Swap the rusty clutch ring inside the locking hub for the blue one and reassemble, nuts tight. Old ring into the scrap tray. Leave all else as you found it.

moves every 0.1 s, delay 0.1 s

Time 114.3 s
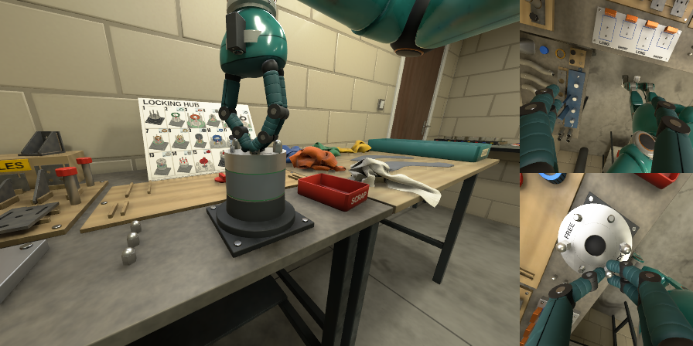C515 R497505314500600500594500465001t500491645i512508647m488508646e567458336 L383439208500600500577500564126t500575645i512426647m488426647e413415148 E460515

R500500499500489500500
hold
hold
R501500500500499500500t500508496i500494497m500495498
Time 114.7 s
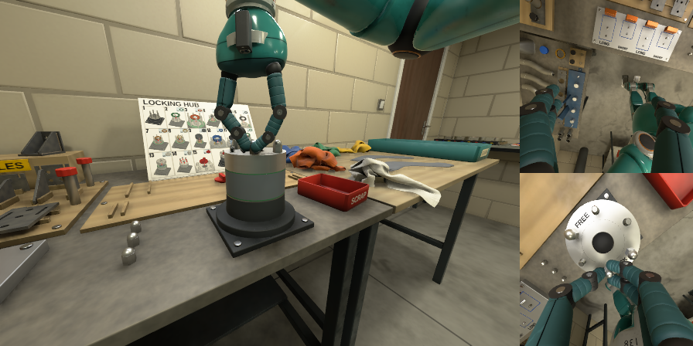C514 R497505314500600500599500483000t500491645i512508647m488509646e567459336 L383439208500600500577500564126t500575645i512426647m488426647e413415148 E460515

Rt500503499i500498499m500498499
Rt500499500i500501500m500501500
R501500500500505500500t500498500i500502500m500502500
R501499500500526500500t500497500i500504500m500504500
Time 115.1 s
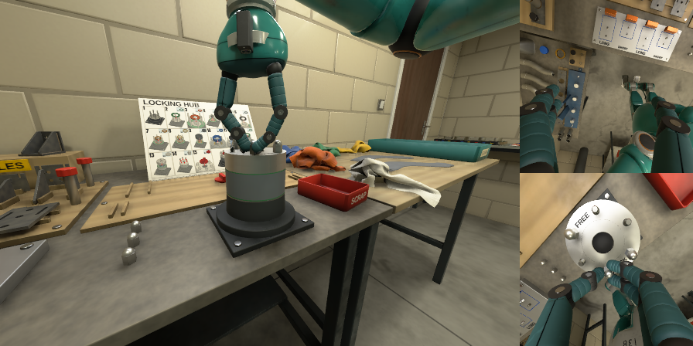C514 R497505314500600500599500484003t500489646i512509647m488509646e567459336 L383439208500600500577500564126t500575645i512426647m488426647e413415148 E460515

R501497500500547500500t500496499i500505500m500505500
R501498501500556500500t500494499i500508500m500507500e502491498
R501499501500557500500t500495499i500507500m500504500
R501499500500557500500t500497500i500504500
